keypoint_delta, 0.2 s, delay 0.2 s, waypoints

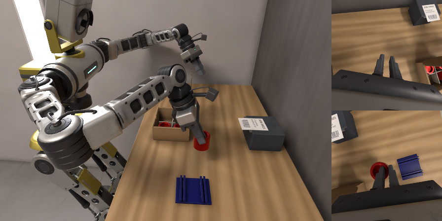R 99 404 519, 42 91 -6, -15 0 -99, 11. L 162 374 975, 49 82 -30, -52 0 -85, 15. Base. Camera 533, -1 51 86, 100 2 0

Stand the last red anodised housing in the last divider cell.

R427477567500501492500501501 L500500499500500501499500501 B500500500
